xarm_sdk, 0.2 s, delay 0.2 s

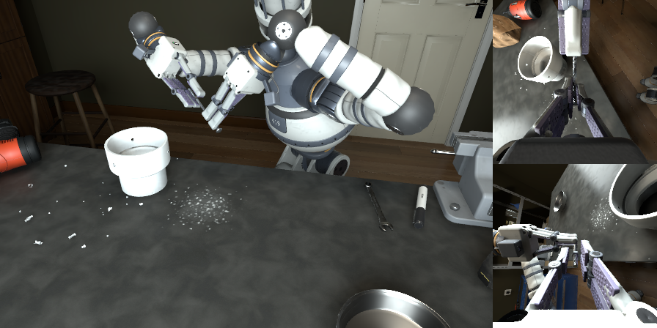R 433 136 170, -11 86 -49, 45 -40 -80, 20. L 419 205 141, 47 -40 -79, -88 -31 -36, 5. Camera 738 812 460, -46 -70 -54, -84 55 0
right.set_servo_cartesian([432.8, 135.8, 169.8, -121.7, -20.3, 19.3])
right.set_gripper_position(142)
left.set_servo_cartesian([419.2, 204.8, 140.9, -155.2, -30.0, -83.3])
left.set_gripper_position(35)

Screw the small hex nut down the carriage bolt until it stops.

right.set_servo_cartesian([434.1, 136.4, 169.1, -124.3, 28.0, -10.9])
right.set_gripper_position(0)
left.set_servo_cartesian([419.1, 204.8, 140.8, -155.2, -30.0, -83.3])
left.set_gripper_position(0)
